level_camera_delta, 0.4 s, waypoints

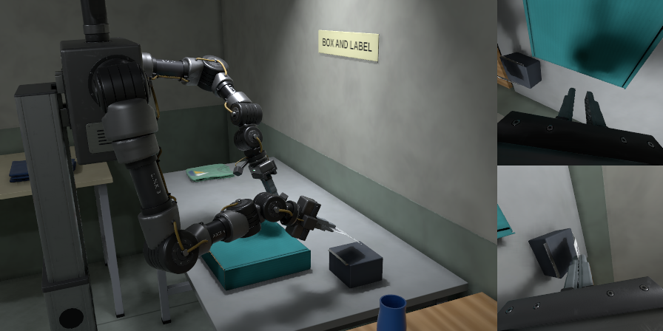R 205 615 1322, 83 46 32, 43 -89 17, 0. L 57 606 1556, 37 92 -13, -34 26 90, 20. Base. Camera 781, -1 30 95, 100 4 0

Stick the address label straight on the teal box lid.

R358499554503499493500 L500500500 B500500500
